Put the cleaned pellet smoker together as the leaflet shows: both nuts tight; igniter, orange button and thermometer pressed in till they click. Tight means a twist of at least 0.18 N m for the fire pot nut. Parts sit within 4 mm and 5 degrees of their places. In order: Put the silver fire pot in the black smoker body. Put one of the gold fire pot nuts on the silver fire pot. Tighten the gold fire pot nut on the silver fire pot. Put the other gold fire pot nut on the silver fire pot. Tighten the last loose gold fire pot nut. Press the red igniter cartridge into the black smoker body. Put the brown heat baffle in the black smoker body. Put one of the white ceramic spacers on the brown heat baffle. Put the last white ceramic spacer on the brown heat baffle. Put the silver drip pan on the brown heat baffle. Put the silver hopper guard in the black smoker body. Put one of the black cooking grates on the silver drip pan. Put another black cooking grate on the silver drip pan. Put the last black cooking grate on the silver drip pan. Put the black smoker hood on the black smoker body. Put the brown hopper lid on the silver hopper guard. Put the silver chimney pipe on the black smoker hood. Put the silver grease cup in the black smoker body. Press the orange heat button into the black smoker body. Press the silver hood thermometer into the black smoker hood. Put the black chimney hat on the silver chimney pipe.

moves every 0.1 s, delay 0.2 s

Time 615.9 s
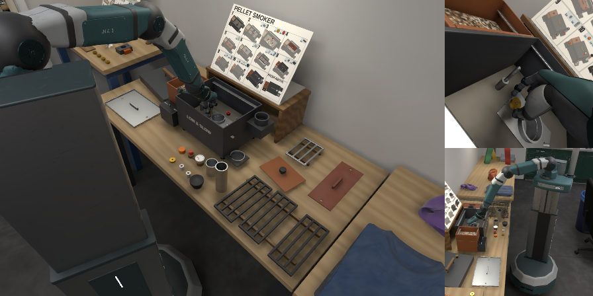C545 R488707518500600500555500583009t500531625i530563625m506545570e450580453

Rt512515499i492485496
Rt514517498i492485495
Rt515511499i494490496
Ri495490496
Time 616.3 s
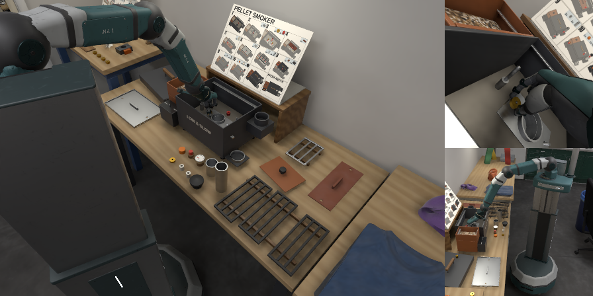C545 R488707517500600500555500583001t501535625i528557625m506545570e450580453

hold
Ri495490496
Rt513512498
hold
Rt514512498
hold
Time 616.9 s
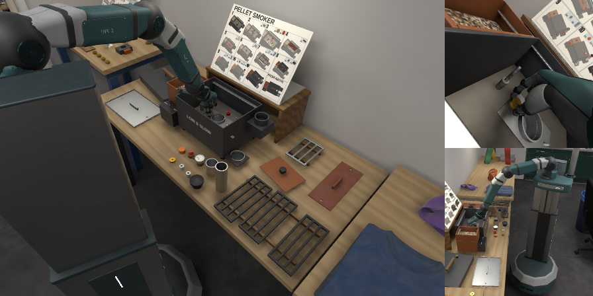C545 R488707518500600500555500584004t503533625i526558625m506545570e450580453

hold
Rt507512497i497492496
Rt501503499i501501499
Rt497498499i503506500
Rt499497500i502506501
Rt503495500i497507501
Rt508494500i491506500
